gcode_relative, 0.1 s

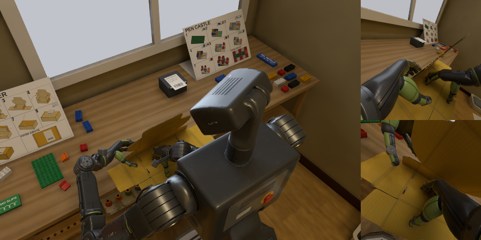R 381 44 16, 0 11 -99, 100 1 1, 96, tips 15 -7 124, 21 100 126, 5 114 124, -13 101 122, -27 99 105. L 438 128 94, -39 -73 -57, -85 52 -9, 81, tips 14 1 124, 21 -95 125, 4 -95 125, -12 -94 121, -27 -94 107. Base. Camera -264 360 1082, 57 -37 -73, -55 -84 0

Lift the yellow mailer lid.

T1 G91 G1 X0.0 Y0.0 Z0.0 A0.0 B0.0 C0.0 S83.8
T1 M100 (middle) 0.0 -1.1 -0.1
T2 G91 G1 X-4.7 Y1.6 Z-3.0 A2.0 B-2.6 C-2.2 S78.1
